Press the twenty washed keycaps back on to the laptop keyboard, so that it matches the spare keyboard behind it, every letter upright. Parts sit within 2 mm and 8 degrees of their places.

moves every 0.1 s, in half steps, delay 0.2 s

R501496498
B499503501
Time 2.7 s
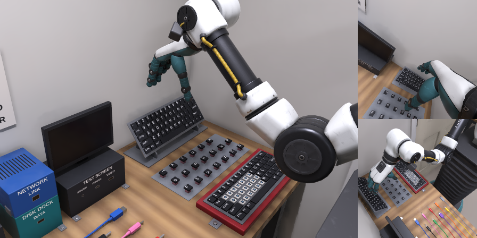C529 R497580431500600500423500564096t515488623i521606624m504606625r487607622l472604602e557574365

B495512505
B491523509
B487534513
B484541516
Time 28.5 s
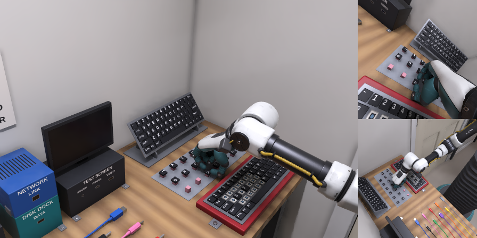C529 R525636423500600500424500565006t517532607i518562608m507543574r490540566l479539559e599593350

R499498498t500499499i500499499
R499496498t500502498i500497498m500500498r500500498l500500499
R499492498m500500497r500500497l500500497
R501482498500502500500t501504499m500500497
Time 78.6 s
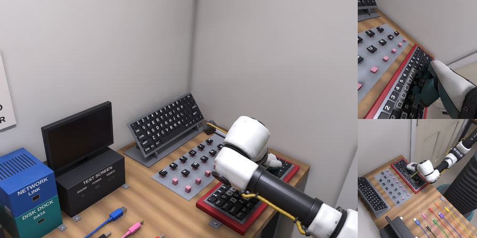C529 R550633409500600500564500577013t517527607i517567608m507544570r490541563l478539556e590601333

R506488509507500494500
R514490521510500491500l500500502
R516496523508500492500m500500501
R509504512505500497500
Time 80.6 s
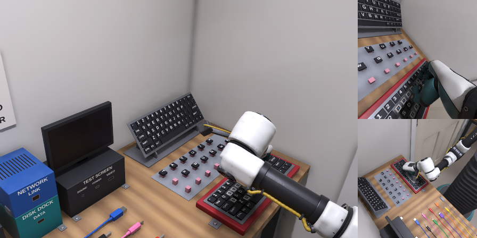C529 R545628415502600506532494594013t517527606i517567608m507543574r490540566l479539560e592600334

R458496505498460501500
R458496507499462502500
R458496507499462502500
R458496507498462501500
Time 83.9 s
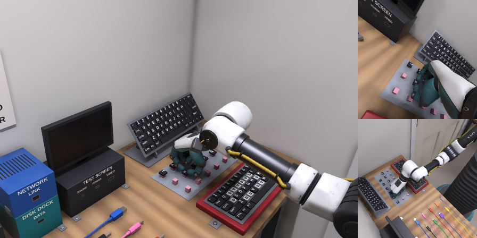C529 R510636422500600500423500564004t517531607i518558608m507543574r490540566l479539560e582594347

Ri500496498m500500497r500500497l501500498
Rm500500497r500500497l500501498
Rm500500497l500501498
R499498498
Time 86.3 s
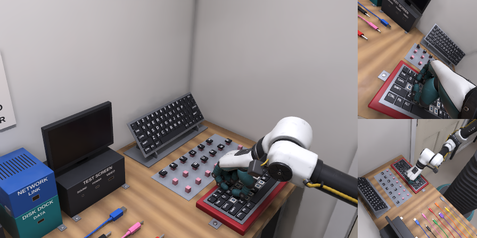C529 R536633401500600500423500564004t518532607i518559609m507544567r490541559l478541554e619595339

R499496498t500501499i500498499
Rt500499500i500499500
Rt500498500i500502500
Rt500495500i500505500
Rt500495501i499508500m500500502r500500502l500500501
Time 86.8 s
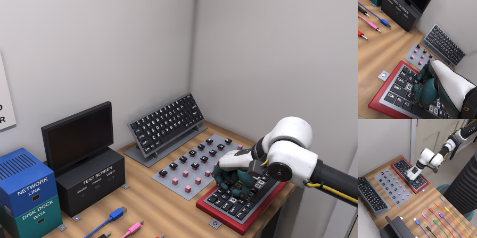C529 R536633401500600500423500564005t518532607i518559609m507544567r490541559l478541554e619595339

Rt500497499i499506499m500499504r500500503l500500502
Rm500499505r500500503
Rm500500505r500500503l500500502
R500494500501500502500
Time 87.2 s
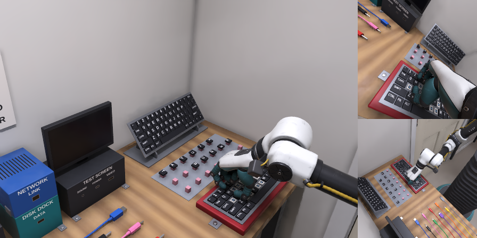C529 R536633401500600500423500564013t517527607i517566608m507544569r490541561l478541555e619595339

R498488501503500505500r500500502l500500502
R491486505506500509500r500500502
R479490514509500510500
R477498514508500508500r500499501l500499501
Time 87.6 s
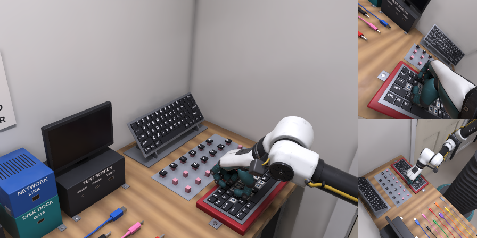C529 R536632401499600501423499564013t518527606i517567608m507544574r490541564l478541557e620594339

R486506508r500499501
R494510502l501499501
R498510499l501499501
hold
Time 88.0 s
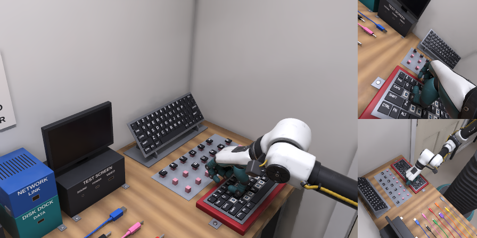C529 R532632404493600506424491564013t518527606i517567608m507544574r490540566l478540559e618596338

R499502498
Rt500500501
hold
hold
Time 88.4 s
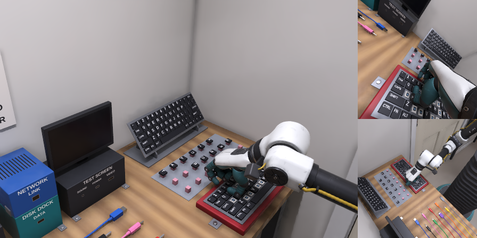C529 R532633404493600506424491564013t517527606i517567608m507544574r490540566l479539560e617596337

R500490500
R500482500t500500501
R494474508499500498500
R486474518498500499500
R474480536497500497500
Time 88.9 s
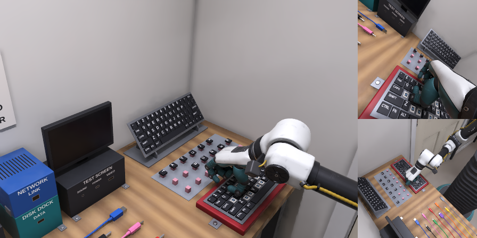C529 R532632404493600506424491564013t517527607i517567608m507544574r490540566l479539560e617596338

R466492552497500495500
R458498567497500495500
R452500577497500497500
R453506573497500497500
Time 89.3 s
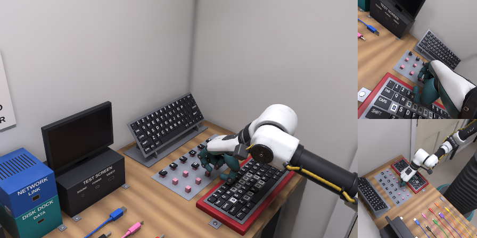C529 R527629413496600503424495564013t517527607i517567608m507544574r490540566l479539560e610595344

R460512560497500497500
R472518543499500496500
R484518527
R493518512499502498500
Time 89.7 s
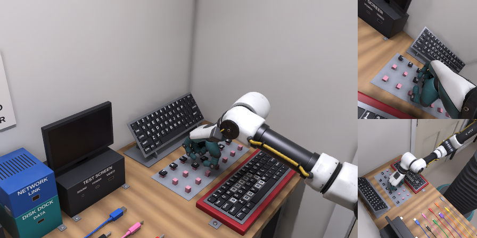C529 R519631427499600500423499564013t517527607i517567608m507544574r490540566l479539560e593592352

R497514503
R499508498
R501504498
hold
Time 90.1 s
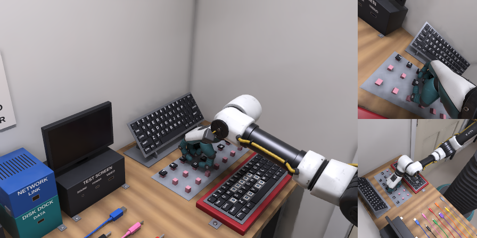C529 R517635430500600499424501565013t517527607i517567608m507544574r490540566l479539560e587591354

hold
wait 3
Rt500505500i500495500
R499496498
Ri500495500
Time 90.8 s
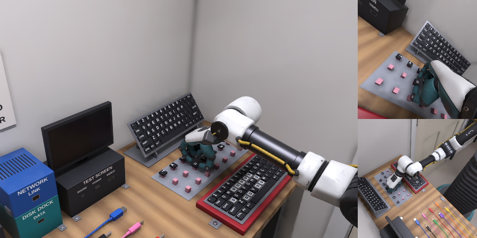C529 R517636430500600500424500565013t517528607i517567608m507544574r490540566l479539560e587591353

Ri500495500
Ri500495500
Rt500501500i500495500
Rt500499499i500499499
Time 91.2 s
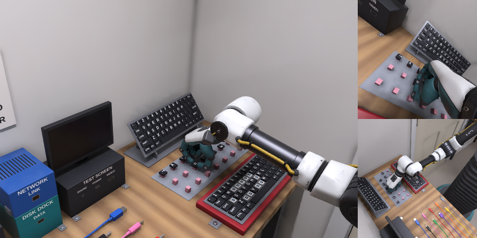C529 R517636430500600500424500565005t517532607i518560608m507544574r490540566l479539560e587591353

Rt501502498i501498498m500500498r500500498l500500498
Rm500500497r500500497
Rt501504499i501497499m500500497l501500497
Rt500503499m500500497r500500497
